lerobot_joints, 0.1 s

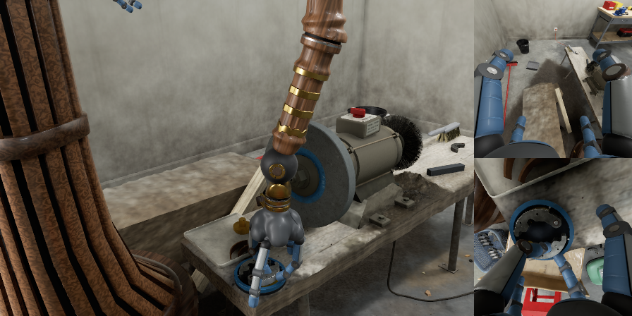R joints -108 -61 -1 79 4 -15 -164, 138 -506 34, -5 4 -100, -3 -100 -4, 11, tips 0 -16 179, 116 0 177, 0 14 178, -115 0 177. L joints 80 31 -74 134 57 -75 128, 641 196 726, 66 -56 -50, -13 -74 66, 195, tips 0 110 179, 110 0 179, 0 -110 179, -110 0 179. Torso joints 418. Base. Camera -607 -816 655, 82 44 -36, 45 -89 -6
{"right_j1.pos": -107.6, "right_j2.pos": -61.1, "right_j3.pos": -1.4, "right_j4.pos": 79.3, "right_j5.pos": 3.9, "right_j6.pos": -15.2, "right_j7.pos": -164.0, "right_grip.pos": 5, "right_thumb_x.pos": 0.0, "right_thumb_y.pos": -16.1, "right_thumb_z.pos": 178.7, "right_index_x.pos": 115.6, "right_index_y.pos": 0.1, "right_index_z.pos": 177.1, "right_middle_x.pos": 0.2, "right_middle_y.pos": 14.3, "right_middle_z.pos": 177.7, "right_ring_x.pos": -115.1, "right_ring_y.pos": -0.1, "right_ring_z.pos": 176.9, "left_j1.pos": 80.5, "left_j2.pos": 30.5, "left_j3.pos": -74.3, "left_j4.pos": 133.9, "left_j5.pos": 57.4, "left_j6.pos": -75.3, "left_j7.pos": 128.2, "left_grip.pos": 100, "left_thumb_x.pos": 0.0, "left_thumb_y.pos": 109.7, "left_thumb_z.pos": 178.9, "left_index_x.pos": 109.8, "left_index_y.pos": 0.0, "left_index_z.pos": 178.8, "left_middle_x.pos": 0.0, "left_middle_y.pos": -109.8, "left_middle_z.pos": 178.8, "left_ring_x.pos": -109.8, "left_ring_y.pos": 0.0, "left_ring_z.pos": 178.8, "t1.pos": 417.5, "forward.pos": 0.0, "left.pos": 0.0, "turn_left.pos": 0.0}

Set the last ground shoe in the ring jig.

{"right_j1.pos": -107.5, "right_j2.pos": -61.2, "right_j3.pos": -1.4, "right_j4.pos": 79.2, "right_j5.pos": 3.9, "right_j6.pos": -15.0, "right_j7.pos": -164.0, "right_grip.pos": 7, "right_thumb_x.pos": 0.0, "right_thumb_y.pos": -18.1, "right_thumb_z.pos": 177.7, "right_index_x.pos": 115.9, "right_index_y.pos": 0.1, "right_index_z.pos": 176.4, "right_middle_x.pos": 0.2, "right_middle_y.pos": 17.3, "right_middle_z.pos": 177.7, "right_ring_x.pos": -115.2, "right_ring_y.pos": -0.1, "right_ring_z.pos": 176.8, "left_j1.pos": 80.5, "left_j2.pos": 30.5, "left_j3.pos": -74.3, "left_j4.pos": 133.9, "left_j5.pos": 57.4, "left_j6.pos": -75.3, "left_j7.pos": 128.2, "left_grip.pos": 100, "left_thumb_x.pos": 0.0, "left_thumb_y.pos": 109.7, "left_thumb_z.pos": 178.9, "left_index_x.pos": 109.8, "left_index_y.pos": 0.0, "left_index_z.pos": 178.8, "left_middle_x.pos": 0.0, "left_middle_y.pos": -109.8, "left_middle_z.pos": 178.8, "left_ring_x.pos": -109.8, "left_ring_y.pos": 0.0, "left_ring_z.pos": 178.8, "t1.pos": 417.5, "forward.pos": 0.0, "left.pos": 0.1, "turn_left.pos": 0.0}
